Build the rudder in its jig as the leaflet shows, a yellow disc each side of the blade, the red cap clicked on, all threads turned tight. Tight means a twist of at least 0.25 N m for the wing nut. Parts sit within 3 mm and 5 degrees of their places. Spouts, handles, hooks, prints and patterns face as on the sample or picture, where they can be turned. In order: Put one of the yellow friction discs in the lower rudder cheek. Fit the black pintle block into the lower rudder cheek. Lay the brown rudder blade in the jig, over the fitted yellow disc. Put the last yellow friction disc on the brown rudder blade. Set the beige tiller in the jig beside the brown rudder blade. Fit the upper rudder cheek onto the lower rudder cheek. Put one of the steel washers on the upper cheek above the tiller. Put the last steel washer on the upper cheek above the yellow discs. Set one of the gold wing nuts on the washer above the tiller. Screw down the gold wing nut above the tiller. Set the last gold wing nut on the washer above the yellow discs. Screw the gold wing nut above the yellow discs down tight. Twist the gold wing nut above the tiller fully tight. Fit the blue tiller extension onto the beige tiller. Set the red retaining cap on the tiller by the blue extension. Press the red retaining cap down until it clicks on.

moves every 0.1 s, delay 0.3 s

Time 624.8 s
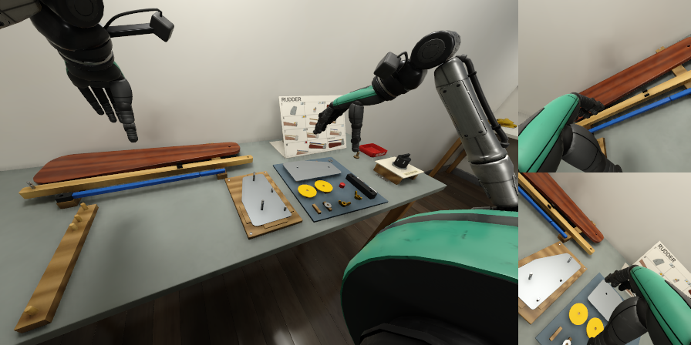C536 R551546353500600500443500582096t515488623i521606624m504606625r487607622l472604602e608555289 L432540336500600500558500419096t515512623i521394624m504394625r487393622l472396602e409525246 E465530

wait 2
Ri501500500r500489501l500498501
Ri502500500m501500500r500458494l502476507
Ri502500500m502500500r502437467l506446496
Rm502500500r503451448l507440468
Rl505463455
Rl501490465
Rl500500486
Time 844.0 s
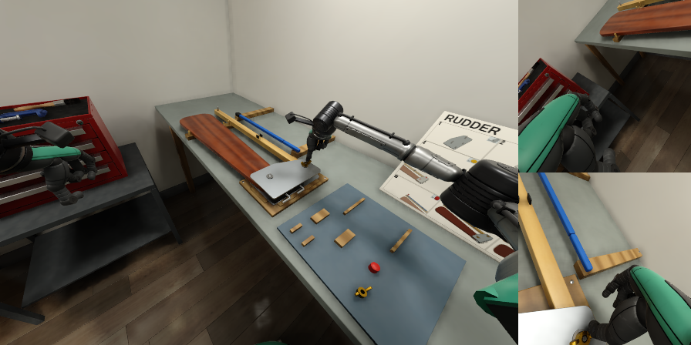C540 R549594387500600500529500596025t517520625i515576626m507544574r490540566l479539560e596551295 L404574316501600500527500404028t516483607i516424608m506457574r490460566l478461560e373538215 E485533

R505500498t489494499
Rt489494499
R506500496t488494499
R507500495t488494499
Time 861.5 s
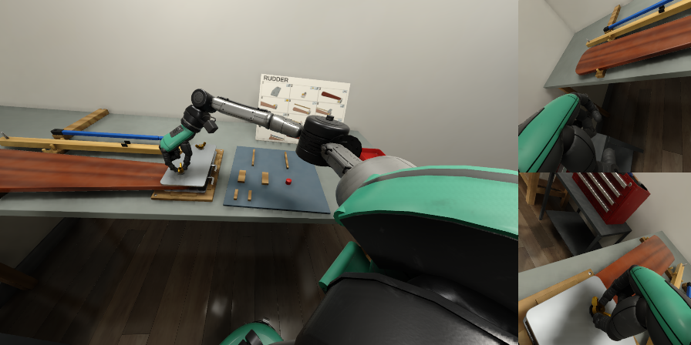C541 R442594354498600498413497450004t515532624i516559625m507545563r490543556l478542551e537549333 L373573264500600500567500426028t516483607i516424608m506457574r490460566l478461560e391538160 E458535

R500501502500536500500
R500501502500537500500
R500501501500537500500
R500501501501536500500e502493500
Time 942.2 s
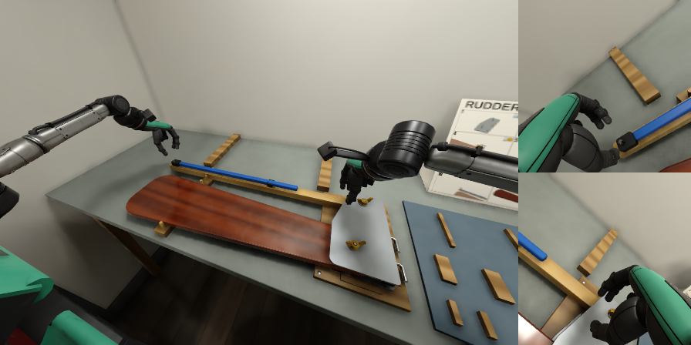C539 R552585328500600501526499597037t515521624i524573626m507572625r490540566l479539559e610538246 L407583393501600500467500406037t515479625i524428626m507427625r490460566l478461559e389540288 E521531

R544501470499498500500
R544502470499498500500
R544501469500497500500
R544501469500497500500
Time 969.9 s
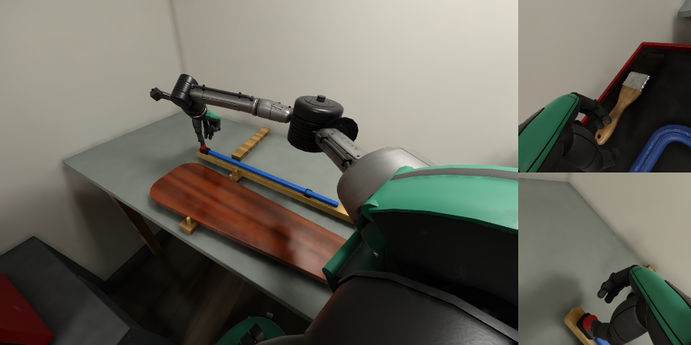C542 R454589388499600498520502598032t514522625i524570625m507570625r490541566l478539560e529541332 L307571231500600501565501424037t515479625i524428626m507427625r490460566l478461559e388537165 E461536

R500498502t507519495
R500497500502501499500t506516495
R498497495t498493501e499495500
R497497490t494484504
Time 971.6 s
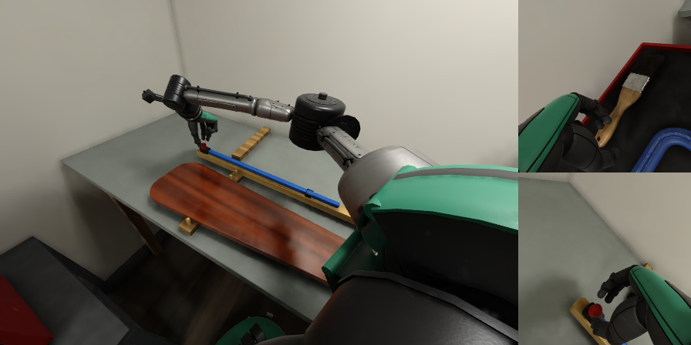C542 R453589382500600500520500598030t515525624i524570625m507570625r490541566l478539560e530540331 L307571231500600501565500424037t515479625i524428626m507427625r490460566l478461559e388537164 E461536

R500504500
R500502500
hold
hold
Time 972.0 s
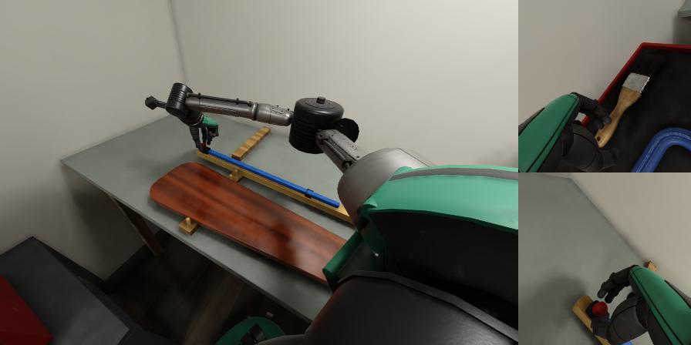C542 R454593382500600500520500598030t515525624i524570625m507570625r490541566l478539560e530542331 L307571231500600501565500424037t515479625i524428626m507427625r490460566l478461559e388537164 E461536

Rt500501500i500498500m500497500
Rt500504500i500496500m500495500
Ri500496500m500495500
Ri500496500m500495500
Rt499503500i500496500m500495500
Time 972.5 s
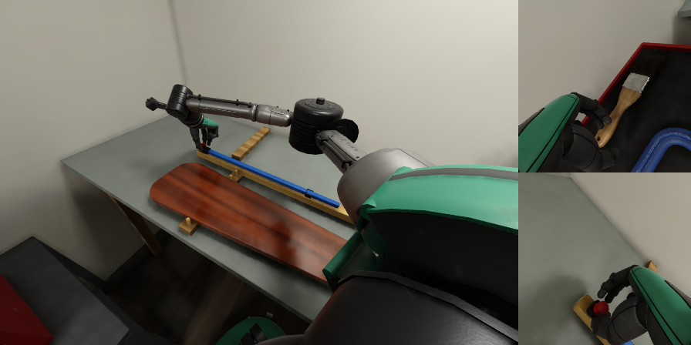C542 R454594382500600500520500598029t515525624i524569625m507569625r490541566l478539560e530542331 L307571231500600501565500424037t515479625i524428626m507427625r490460566l478461559e388537164 E461536

Ri500495500m500495500
Rt500503500i499500500m500495500
Rt500498500i500501500m500495500
Rt500501500i500498500m500499500
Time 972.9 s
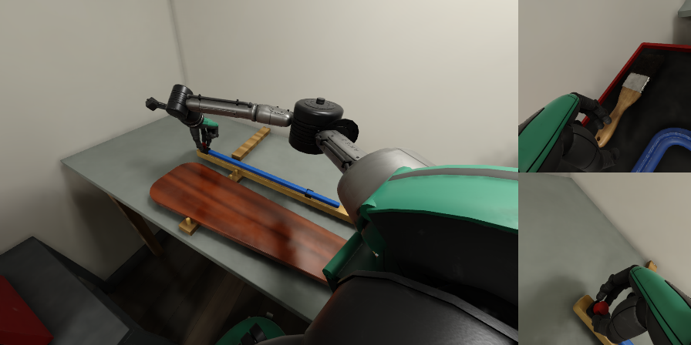C542 R454594382500600500520500598019t515529624i524564625m507562625r490541566l478539560e530542331 L307571231500600501565500424037t515479625i524428626m507427625r490460566l478461559e388537164 E461536

Rt500502500m500499499r500500498l501500499
Rl501500498
Rt500503499i500497499m499498499r500500497
Rl500501498
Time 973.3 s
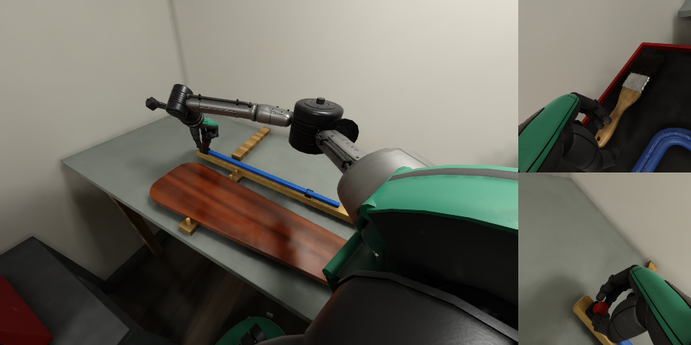C542 R454593382500600500520500598018t515528624i524564626m507559626r490541566l478539560e530542331 L307571231500600501565500424037t515479625i524428626m507427625r490460566l478461559e388537164 E461536

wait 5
R500499499
hold
R500498500
hold
R500498500
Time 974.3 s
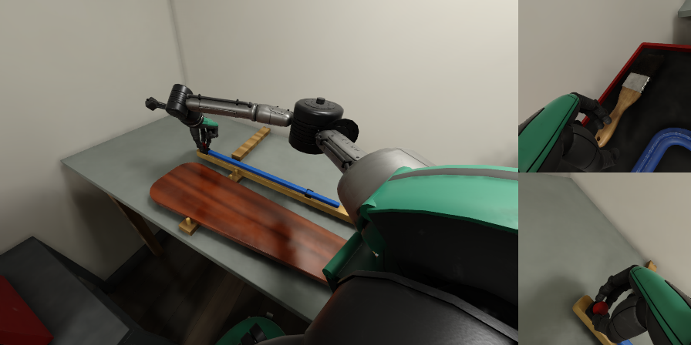C542 R453593382501600500520500598015t515530624i524561625m506559625r490541563l479540557e530542331 L307571231500600501565500424037t515479625i524428626m507427625r490460566l478461559e388537164 E461536

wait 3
Rt500501500m500499500
Rt501500500i500501500m500499500
Rt500499500m500501500
Rt500498500i500502500m500502500
Rt500497500i500503500m500503500
Rt500495500i500506500m500508500r500500501l500500501
Ri500507500m500509500r500500502
Rl500500502
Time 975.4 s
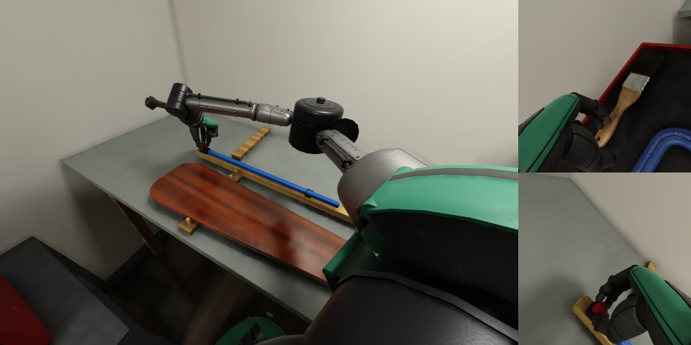C542 R453593382500600500520500598018t515528624i524562625m506560626r490541563l479540557e530542331 L307571231500600501565500424037t515479625i524428626m507427625r490460566l478461559e388537164 E461536

Rr500500502
hold
Rl500499501
hold
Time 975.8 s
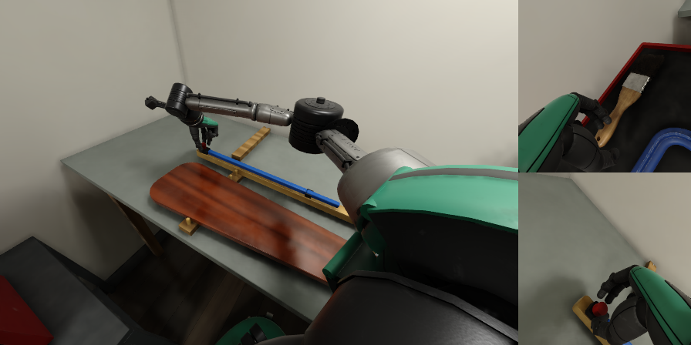C542 R453593382500600500520500598030t515524624i524569625m506569626r490540565l478540559e530542331 L307571231500600501565500424037t515479625i524428626m507427625r490460566l478461559e388537164 E461536

R501499500l501499501
R501497500
R500493500
R499489499
R499488499
R499490499
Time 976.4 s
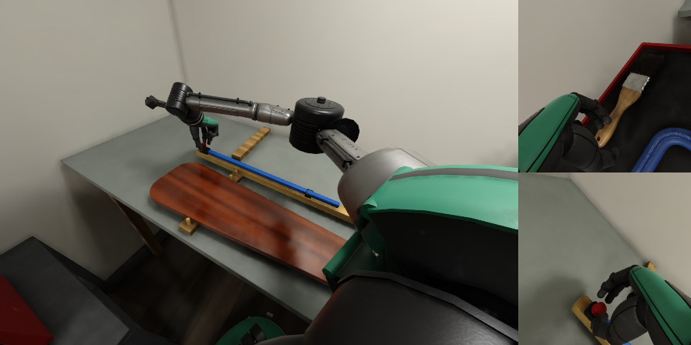C542 R454592382500600500520500598031t515524624i524569625m506569626r490540566l479539560e531541331 L307571231500600501565500424037t515479625i524428626m507427625r490460566l478461559e388537164 E461536

R499493500
hold
hold
hold
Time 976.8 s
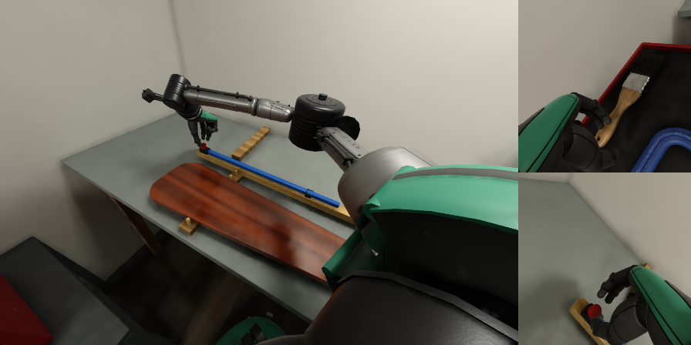C542 R453588382500600500520500598031t515524624i524569625m506569626r490540566l479539560e530540331 L307571231500600501565500424037t515479625i524428626m507427625r490460566l478461559e388537164 E461536

R499500494
R496500486e501497500
R493501476
R489502467
R486503459
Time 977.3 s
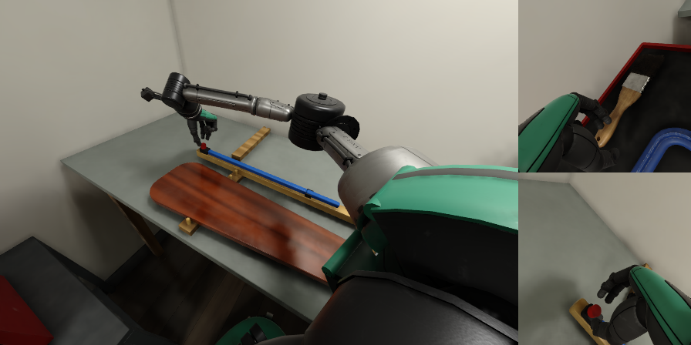C542 R453587381500600500520500598031t515524624i524569625m506570626r490540566l479539560e530540331 L307571231500600501565500424037t515479625i524428626m507427625r490460566l478461559e388537164 E461536

R485503454
R485503452e488501497
R485503452e484500496
R484503452e482502495
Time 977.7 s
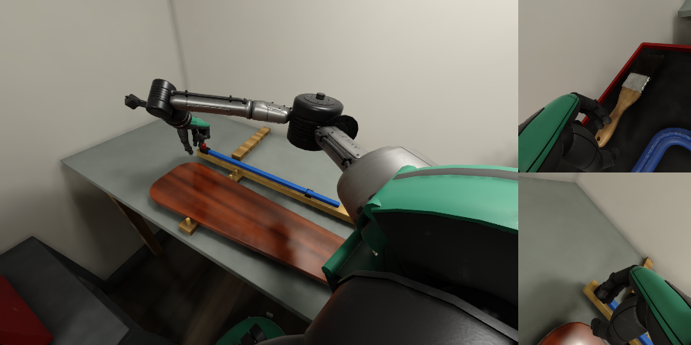C542 R449588370500600501520499598031t515524624i524569625m506570626r490540566l479539560e529540331 L307571231500600501565500424037t515479625i524428626m507427625r490460566l478461559e388537164 E461536

R485504452e480505494
R485503452e478498493
R484503452e476487492
R484503453e475479490
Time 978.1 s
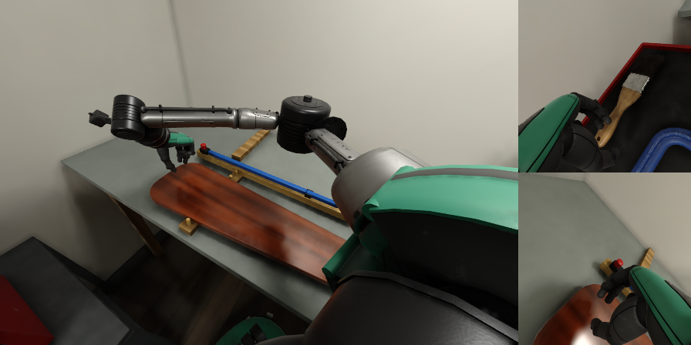C542 R443590349500600501520499598031t515524624i524569625m506570626r490540566l479539560e522541329 L307571231500600501565500424037t515479625i524428626m507427625r490460566l478461559e388537164 E461536

R485503455e474476487
R488505463e478478487
R491509472e482483488
R494513482e488494492
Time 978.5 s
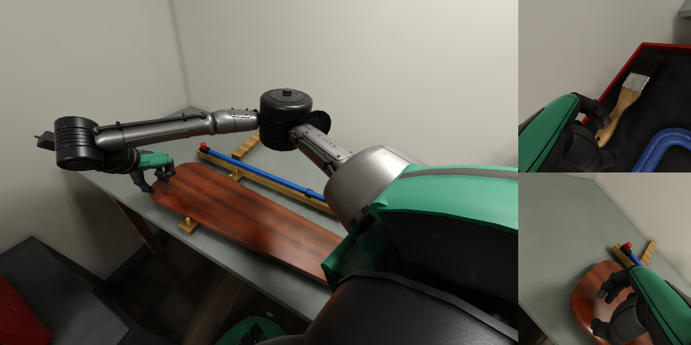C542 R436591325500600501520499598031t515524624i524569625m506570626r490540566l479539560e512536325 L307571231501600501565500424037t515479625i524428626m507427625r490460566l478461559e388537164 E461536

R497515491e493504496
R499516496e497508499
R500514499e499507500
R500510499
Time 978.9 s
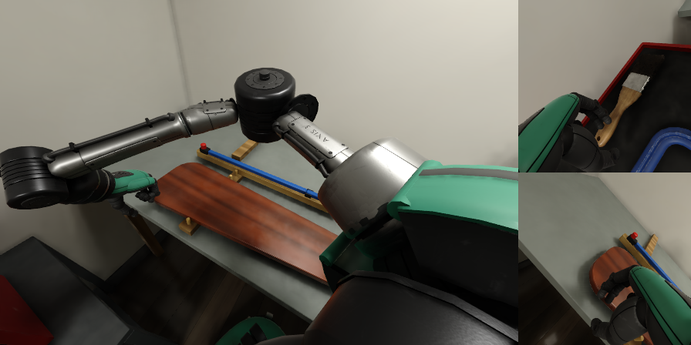C542 R432595313501600501521499598031t515524624i524569625m506570626r490540566l479539560e503530320 L307571231500600501565500424037t515479625i524428626m507427625r490460566l478461559e388537164 E461536

R500506499
R500503500m501501500
R500501501
hold
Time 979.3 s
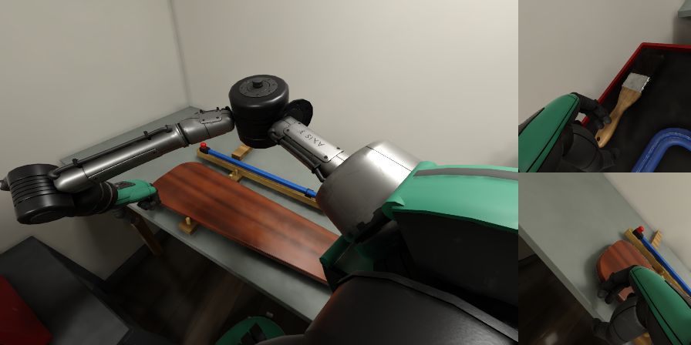C542 R431601312501600500520499598030t515524624i524569625m506569625r490540566l479539560e502532319 L307570231500600501565500424037t515479625i524428626m507427625r490460566l478461559e389537163 E461536

Rm500502500
hold
R501500501
R501500503
R503499505m500503501
R504499507500500501500
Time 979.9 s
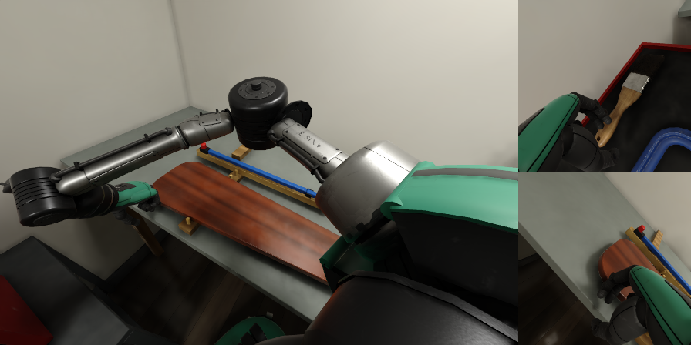C542 R431602312501600500521499598030t515524624i524569625m506569625r490540566l479539560e501533319 L307570231500600501565500424037t515479625i524428626m507427625r490460566l478461559e388537164 E461536

R504499507
R504499507m500505501
R504500506
R504500506m500509502
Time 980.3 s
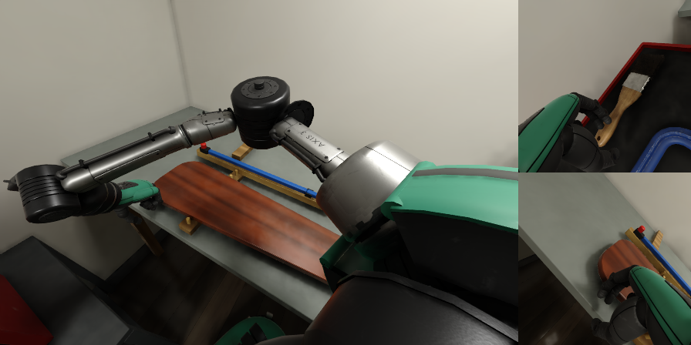C542 R432602313500600500520500598030t515524624i524569625m507567625r490540566l479539560e503533320 L307570231501600501565500424037t515479625i524428626m507427625r490460566l478461559e389537164 E461536

R504500506
R504501507m499512503
Rm499514503
R504501506m499516503
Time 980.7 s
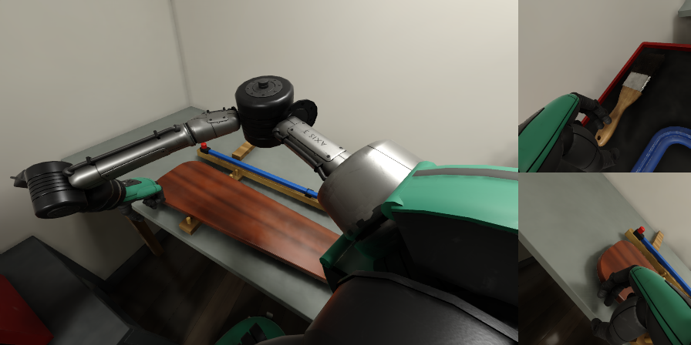C542 R433602315500600500520500598028t515524624i524569625m507563624r490540566l479539560e504533322 L307571231501600501565500424037t515479625i524428626m507427625r490460566l478461559e389537164 E461536

R504501506m499518503
Rm499519504
Rm499521504
Rm499522504
Rm499523504
R504501505m499524504
R503502504m499525503
R502502502m499525503
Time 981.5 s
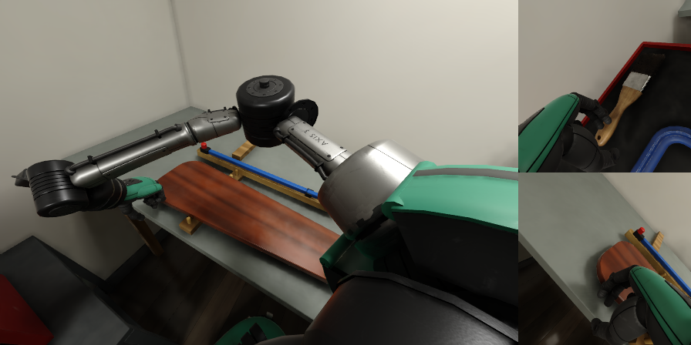C542 R433601315500600501519500598027t515524624i524569625m506563624r490540566l479539560e505533322 L307571231501600501565500424037t515479625i524428626m507427625r490460566l478461559e389537164 E461536

R500502500
R499502499m499522502
R499502498
R499501499m500515501
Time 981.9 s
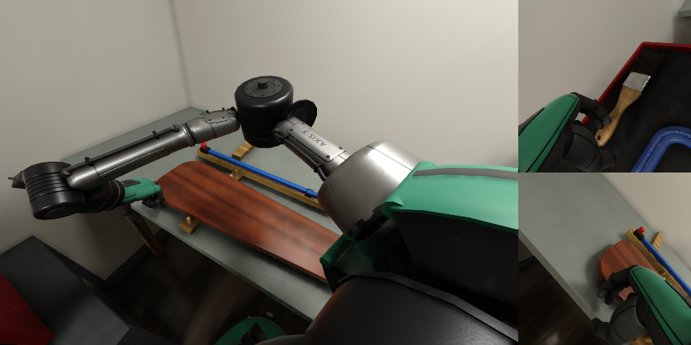C542 R432602314500600501520499598030t515524624i524569625m506569625r490540566l479539560e504533321 L307571231501600501565500424037t515479625i524428626m507427625r490460566l478461559e389537164 E461536

R500501500m501511501
R500501501m501507501
Rm501504500
Rm501501500
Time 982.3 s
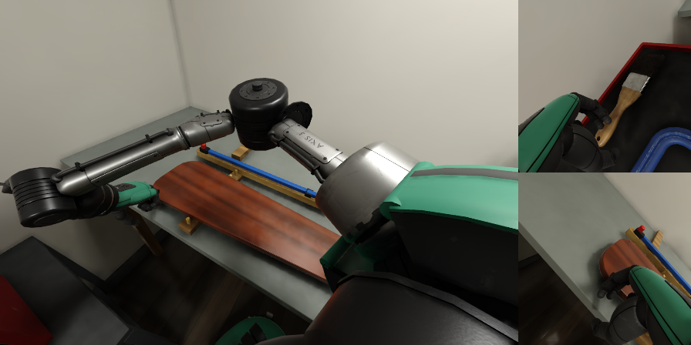C542 R431602311500600501520499598035t515524624i524569625m505579627r490540566l479539560e502534320 L307570231501600501565500424037t515479625i524428626m507427625r490460566l478461559e389537164 E461536

Rm501499500
Rm501497500
Rm501496499
R501499500m501495499
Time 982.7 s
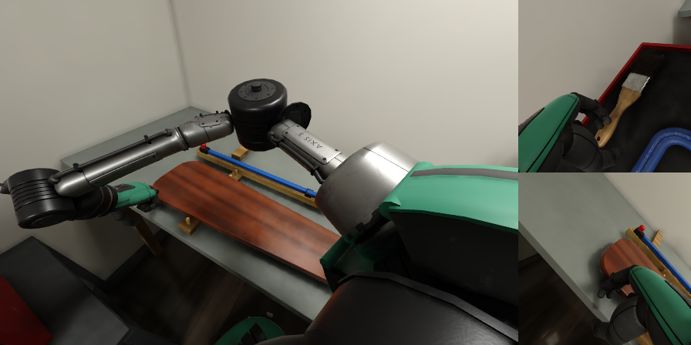C542 R431602311500600501521499598036t515524624i524569625m506580627r490540566l479539560e501534319 L307570231500600501565500424037t515479625i524428626m507427625r490460566l478461559e388537164 E461536

R500496498m500494499
R499492497500499500500m499495499
R503486494500496500500e505489502
R509479492500492500500e511483505
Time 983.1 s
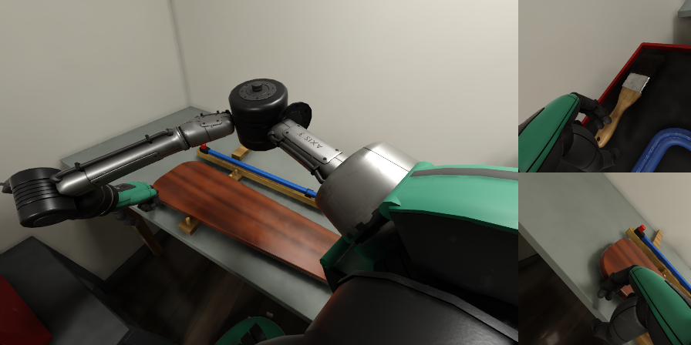C542 R431602311500600500520500598033t515524624i524569625m507574626r490540566l479539560e502534319 L307570231500600501565500424037t515479625i524428626m507427625r490460566l478461559e388537163 E461536

R519473490500485500500m500499500
R528470489500479500500
R535468489500475500500
R538468489500473499500
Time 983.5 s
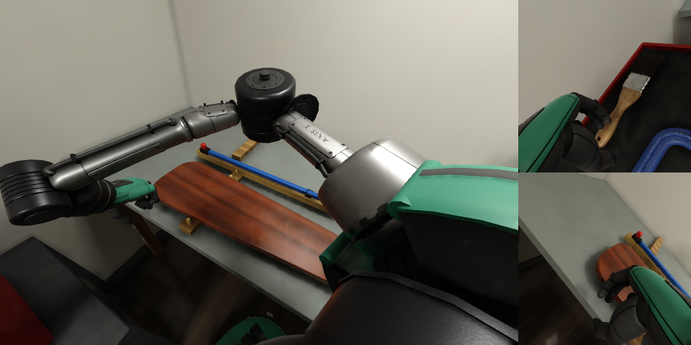C542 R434595309500600501511499599031t515524624i524569625m506570625r490540566l479539560e504530321 L307571231501600501565500424037t515479625i524428626m507427625r490460566l478461559e389537164 E461536

R536470489500474499500
R532473490499477500500e547487507
R523480493499483500500
R515488495500489499500
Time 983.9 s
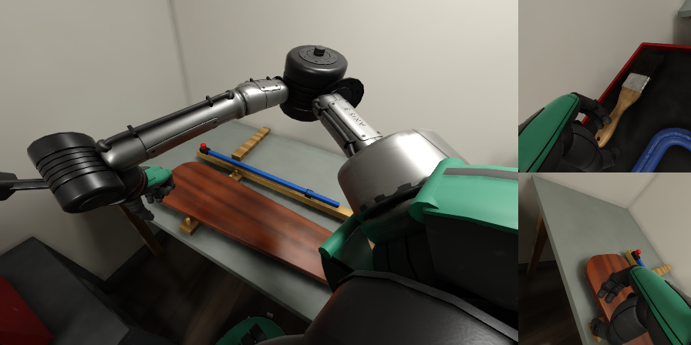C542 R449582304500600501474499596031t515524624i524569625m506570625r490540566l479539560e522522327 L307571231501600501565500424037t515479625i524428626m507427625r490460566l478461559e388537164 E461536

R507495497500495499500
hold
hold
hold
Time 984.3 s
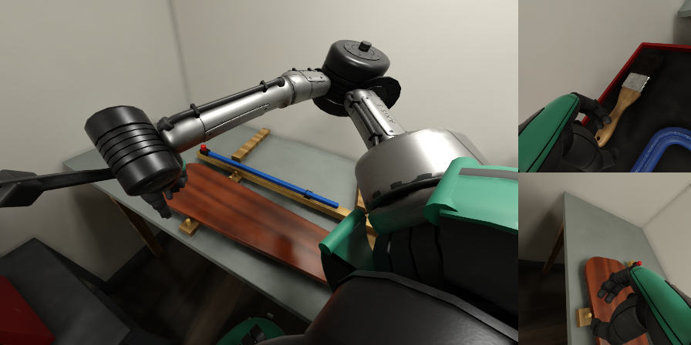C542 R457575301500600501453499588031t515524624i524569625m506570625r490540566l479539560e537519330 L307572231501600501565500424037t515479625i524428626m507427625r490460566l478461559e388537164 E461536

Ri500501500
Rt515507500i501512501m500505501r500500501
Rt539524493i502538497m500527504r500498515l500499504
Rt549544478i502559482m499558495r496523547l496508528
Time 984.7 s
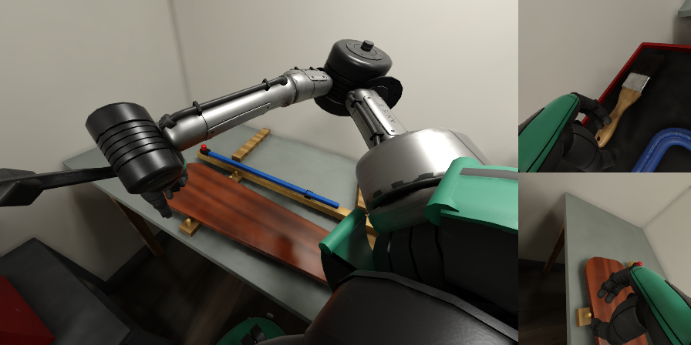C542 R457575301500600501453500588031t515524624i524569625m506570625r490540566l479539560e538519330 L307572231501600501565500424037t515479625i524428626m507427625r490460566l478461559e388537164 E461536

Rt535557462i501553476m498569479r492574548l488542544
Rt501558456i500532478m498549478r493604511l478576523
Rt489538470i500514487m499525482l485573495
Rt490517486i500505495m500504496r501524487l494536487
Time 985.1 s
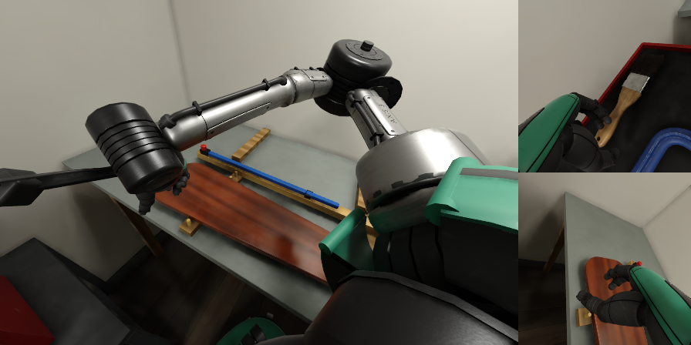C542 R457575301500600501453500588046t563555611i526619616m506614627r488549602l480542580e538519330 L307572231500600501565500424037t515479625i524428626m507427625r490460566l478461559e388537164 E461536

Rt495503499i501498503m500492506r500501499l499511491
Rt496493510i502487512m500446519r501471516l500495504
Rt490485516i502480516m500404492r504423507l507458514
Rt481480516i502479515m501407450r507404467l517424493
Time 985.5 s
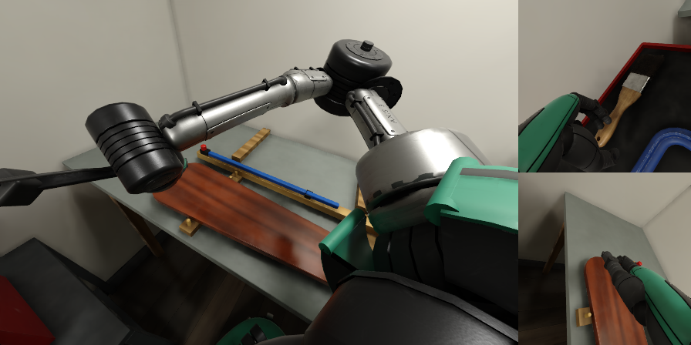C542 R457575301500600501453500588027t559602574i526641599m505647609r483638605l459617591e538519330 L307572231500600501565500424037t515479625i524428626m507427625r490460566l478461559e388537164 E461536

Rt479486510i501486509m503452438r506434443l517432462
Rt485492503i500491505m501491462r503479450l517468454
Rt495496502i500493503l505495472
Rt499498499m500500496l500500492
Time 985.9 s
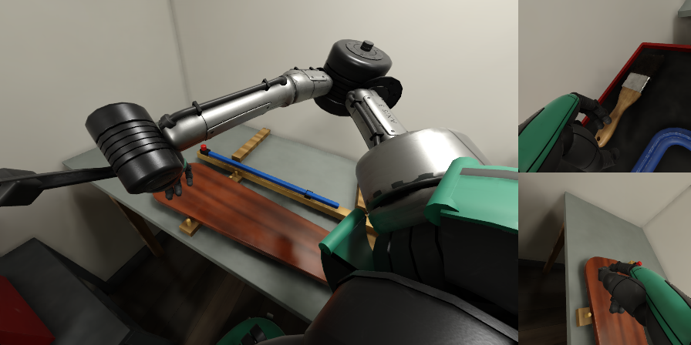C542 R457575301500600501453500588000t543585593i529619617m506542588r489544595l466551595e538519330 L307572231500600501565500424037t515479625i524428626m507427625r490460566l478461559e388537164 E461536

R500500501t500497500i500497501r500501497l500501496
R501501507499502500500m500500499
R502503514499505499500
R503507525498508499500l500500499
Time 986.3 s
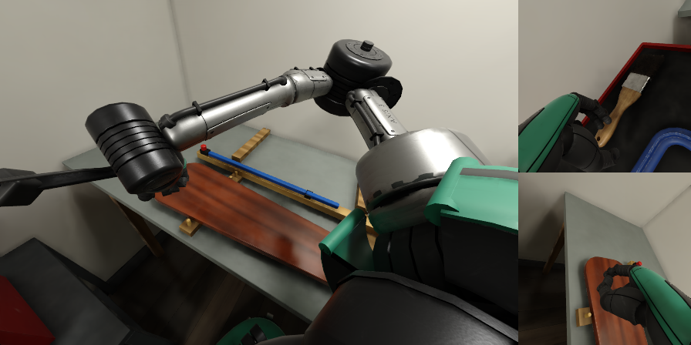C542 R457575301500600501453500588000t533580594i529611621m506540564r491537560l478537557e538519330 L307572231500600501565500424037t515479625i524428626m507427625r490460566l478461559e388537164 E461536

R503509534497511499500
R504511543497515499500
R505513548497517499500
R506513551497518499500e508507501
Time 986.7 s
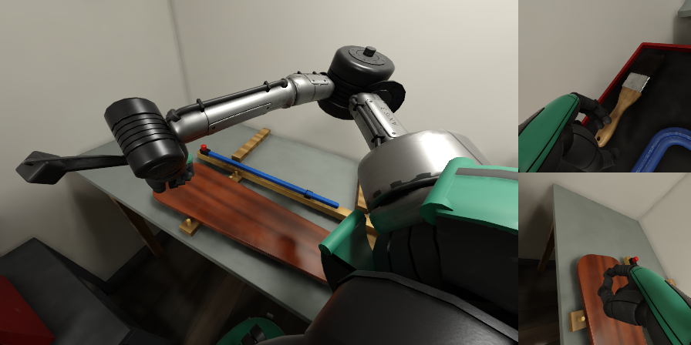C542 R458577307501600499459502591000t533578594i529610621m506540564r491538558l478538555e541520331 L307572231500600501565500424037t515479625i524428626m507427625r490460566l478461559e388537164 E461536

R505513551497518500500e506505501
R505513549496517500500
R505512546497516500500
R505513538498513500500
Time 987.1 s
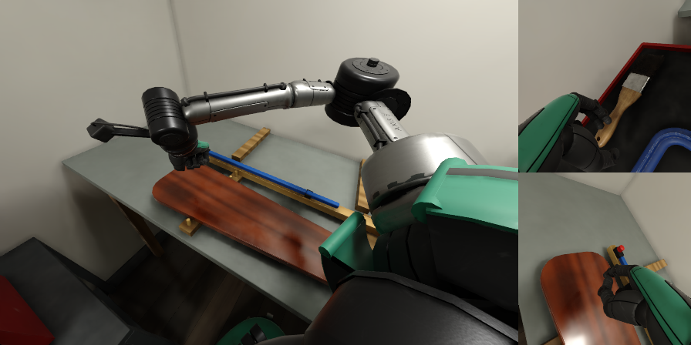C542 R460582330502600492486508599000t533578594i529610621m506540564r491538558l478538554e546524331 L307571231500600501565500424037t515479625i524428626m507427625r490460566l478461559e388537164 E461536

R504515528498510500500
R502515517499506500500
R501516508
R500516503
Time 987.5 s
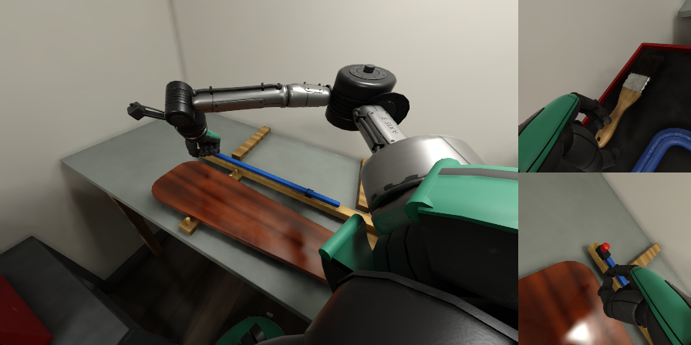C542 R462587348499599487508513599000t533578594i529610621m506540564r491538558l478538554e546526331 L307570231500600501565500424037t515479625i524428626m507427625r490460566l478461559e388537163 E461536

R500516501
R501514500e498502500
R501512499
R500508500
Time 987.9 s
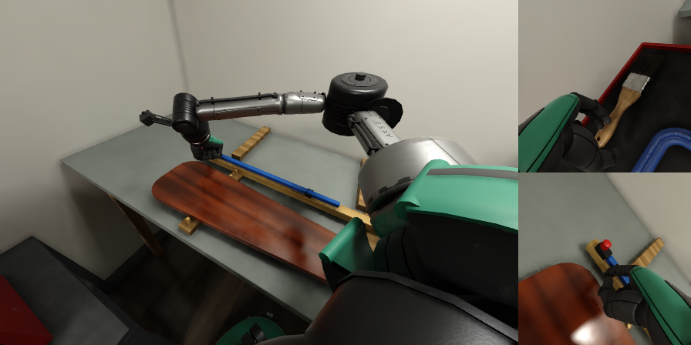C542 R462594351499599486511514598000t533578594i529610621m506540564r491538558l478538554e545530332 L307570231500600501565500424037t515479625i524428626m507427625r490460566l478461559e388537163 E461536

R500507500
hold
hold
hold
